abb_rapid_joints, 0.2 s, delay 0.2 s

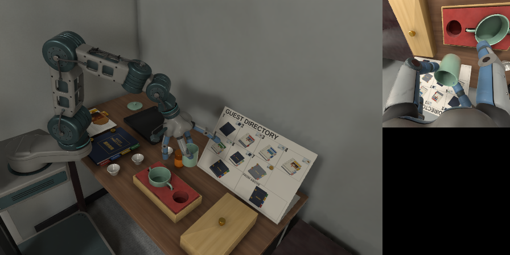R joints 32 17 0 114 -4 40 -95, 495 -393 1020, 32 -28 -90, 66 76 -1, 51, tips 0 -35 156, 98 0 156, 0 35 157, -103 0 153. Torso joints 568. Base. Camera -27 -922 1651, 57 58 -59, 75 -66 7
MoveAbsJ [31.9,16.5,0.4,114.1,-3.8,40.4,-94.6], vmax, fine, tool0;
g_MoveTo 50.9;
Set_thumb [0.0,-35.0,156.3];
Set_index [97.7,0.0,156.0];
Set_middle [0.0,34.9,156.7];
Set_ring [-103.2,0.0,153.1];
Set_torso [568.4];
Set_base [0.0,0.0,0.0];

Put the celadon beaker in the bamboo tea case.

MoveAbsJ [42.6,17.9,2.3,122.5,-15.6,32.5,-111.9], vmax, fine, tool0;
g_MoveTo 36.3;
Set_thumb [0.0,-15.4,148.6];
Set_index [97.6,0.0,156.1];
Set_middle [0.0,3.2,142.3];
Set_ring [-97.4,0.0,156.0];
Set_base [0.2,0.0,0.0];
